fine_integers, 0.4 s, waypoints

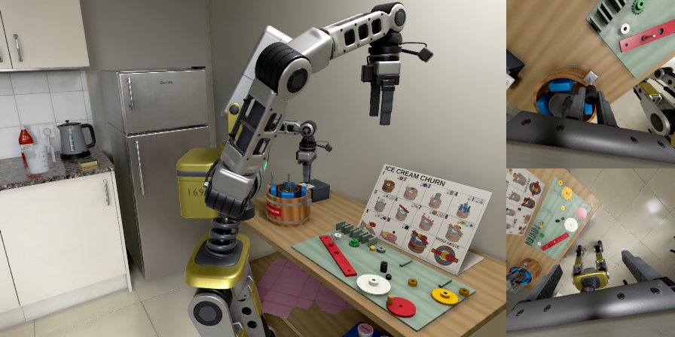R 391 -100 575, 0 0 -100, 0 -100 0, 110. L 243 462 223, 0 0 -100, -31 -95 0, 21. Base. Camera 204 -955 712, -13 95 -30, 99 12 -2
39134,-10024,57533,-31411,19,-11,11000,24335,46213,22345,31013,-4995,-8,2067,0,0,0

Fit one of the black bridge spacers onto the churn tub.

39133,-10019,57528,-31411,18,-10,11000,24312,46331,21248,31014,-4982,-3,17,-1,-1,-3
